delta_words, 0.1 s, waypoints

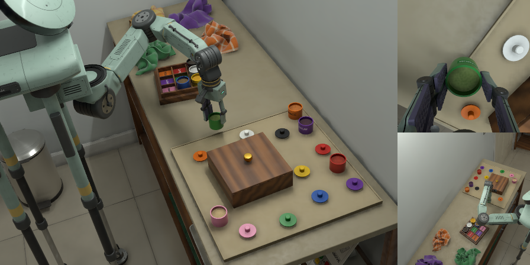R -79 1200 1460, 0 100 0, 82 0 -58, 50. Base. Camera 1290, -8 65 75, 99 12 0

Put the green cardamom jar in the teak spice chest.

R left 11 up 7 away 27 ccw 1 close 9 B500501500
